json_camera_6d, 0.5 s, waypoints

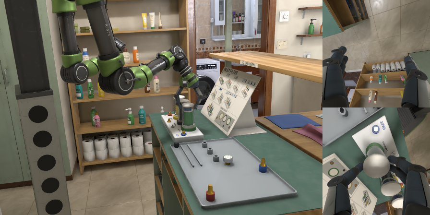R 123 -9 1307, -1 96 27, -97 -7 22, 52, tips 0 -35 145, 12 34 146, -12 34 146. L -283 -141 1706, 15 90 41, -97 7 21, 126, tips 0 75 145, 12 -74 147, -12 -74 147. Base. Camera 1345, -5 -96 -26
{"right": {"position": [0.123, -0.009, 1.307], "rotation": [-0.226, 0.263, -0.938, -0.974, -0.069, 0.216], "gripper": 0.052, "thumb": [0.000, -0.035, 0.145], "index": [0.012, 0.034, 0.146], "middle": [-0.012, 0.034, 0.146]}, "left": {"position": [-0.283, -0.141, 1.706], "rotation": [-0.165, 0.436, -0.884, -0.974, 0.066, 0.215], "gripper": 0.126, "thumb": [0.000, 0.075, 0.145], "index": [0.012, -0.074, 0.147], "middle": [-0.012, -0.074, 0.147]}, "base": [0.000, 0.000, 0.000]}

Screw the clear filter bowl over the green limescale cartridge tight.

{"right": {"position": [0.124, -0.009, 1.307], "rotation": [-0.751, 0.201, -0.629, -0.660, -0.208, 0.722], "gripper": 0.037, "thumb": [0.000, -0.025, 0.143], "index": [0.012, 0.027, 0.145], "middle": [-0.012, 0.027, 0.146]}, "left": {"position": [-0.283, -0.141, 1.705], "rotation": [-0.165, 0.437, -0.884, -0.974, 0.066, 0.215], "gripper": 0.126, "thumb": [0.000, 0.075, 0.145], "index": [0.012, -0.074, 0.147], "middle": [-0.012, -0.074, 0.147]}, "base": [0.000, 0.000, 0.000]}
